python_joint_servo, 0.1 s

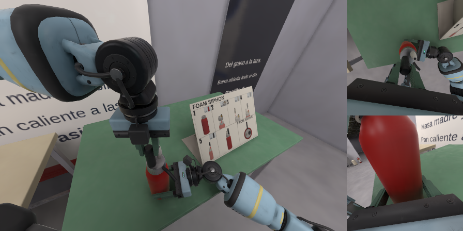R joints 68 20 -68 94 -64 46 -75, 377 122 55, -30 94 -19, 95 30 0, 76. L joints 150 36 -99 123 -61 85 97, 367 119 269, 0 0 -100, 22 -98 0, 25. Torso joints 403. Base. Head 12 37. Camera 200 18 522, 78 17 -60, 21 -98 0
right.servo_j([1.187, 0.348, -1.192, 1.644, -1.113, 0.802, -1.304])
right.gripper.move(0.076)
left.servo_j([2.622, 0.621, -1.724, 2.141, -1.073, 1.486, 1.684])
left.gripper.move(0.025)
torso.move(0.403)
base.move(0.000, 0.000, 0.000)
head.move(0.210, 0.647)

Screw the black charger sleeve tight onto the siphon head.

right.gripper.move(0.065)
left.servo_j([2.550, 0.628, -1.647, 2.141, -1.103, 1.541, 1.235])
left.gripper.move(0.016)
head.move(0.208, 0.647)
